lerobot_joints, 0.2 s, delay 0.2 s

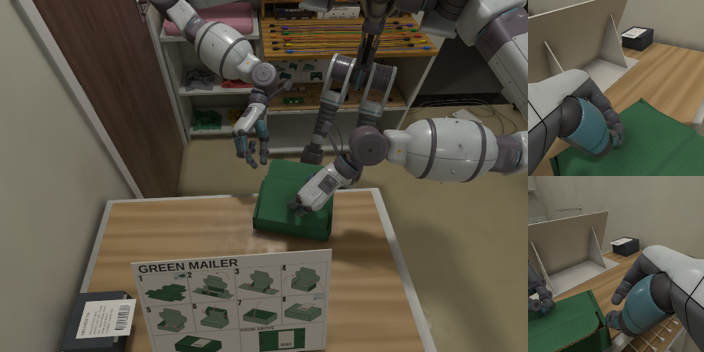R joints 84 70 -98 141 -9 -66 139, 567 -172 138, 45 50 -74, 85 -48 20, 3, tips 22 42 153, 24 76 155, 9 55 93. L joints 91 44 -88 119 39 -54 87, 648 -25 114, -6 -41 -91, -99 14 1, 0, tips 22 -52 151, 27 -65 155, 9 -54 82. Torso joints 480. Base. Camera 1091 73 818, -56 -24 -79, -40 91 1
{"right_j1.pos": 84.3, "right_j2.pos": 69.7, "right_j3.pos": -98.1, "right_j4.pos": 141.1, "right_j5.pos": -8.9, "right_j6.pos": -65.6, "right_j7.pos": 139.0, "right_grip.pos": 2, "right_thumb_x.pos": 21.8, "right_thumb_y.pos": 42.5, "right_thumb_z.pos": 153.3, "right_index_x.pos": 24.0, "right_index_y.pos": 76.5, "right_index_z.pos": 154.6, "right_middle_x.pos": 8.8, "right_middle_y.pos": 54.6, "right_middle_z.pos": 93.0, "left_j1.pos": 91.5, "left_j2.pos": 43.9, "left_j3.pos": -88.3, "left_j4.pos": 118.5, "left_j5.pos": 38.7, "left_j6.pos": -53.8, "left_j7.pos": 87.2, "left_grip.pos": 0, "left_thumb_x.pos": 21.8, "left_thumb_y.pos": -52.2, "left_thumb_z.pos": 151.1, "left_index_x.pos": 27.4, "left_index_y.pos": -65.3, "left_index_z.pos": 154.5, "left_middle_x.pos": 8.9, "left_middle_y.pos": -54.4, "left_middle_z.pos": 81.6, "t1.pos": 480.2, "forward.pos": 0.0, "left.pos": 0.0, "turn_left.pos": 0.0}

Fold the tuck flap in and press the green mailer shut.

{"right_j1.pos": 92.1, "right_j2.pos": 67.5, "right_j3.pos": -101.1, "right_j4.pos": 140.1, "right_j5.pos": 3.3, "right_j6.pos": -56.7, "right_j7.pos": 121.6, "right_grip.pos": 0, "right_thumb_x.pos": 21.3, "right_thumb_y.pos": 48.8, "right_thumb_z.pos": 153.3, "right_index_x.pos": 24.0, "right_index_y.pos": 71.1, "right_index_z.pos": 154.6, "right_middle_x.pos": 8.9, "right_middle_y.pos": 54.2, "right_middle_z.pos": 92.7, "left_j1.pos": 89.8, "left_j2.pos": 44.0, "left_j3.pos": -88.7, "left_j4.pos": 118.1, "left_j5.pos": 36.6, "left_j6.pos": -53.0, "left_j7.pos": 87.6, "left_grip.pos": 0, "left_thumb_x.pos": 21.2, "left_thumb_y.pos": -50.7, "left_thumb_z.pos": 150.3, "left_index_x.pos": 26.9, "left_index_y.pos": -64.8, "left_index_z.pos": 154.7, "left_middle_x.pos": 8.9, "left_middle_y.pos": -55.1, "left_middle_z.pos": 81.2, "t1.pos": 480.1, "forward.pos": 0.0, "left.pos": -0.1, "turn_left.pos": 0.0}
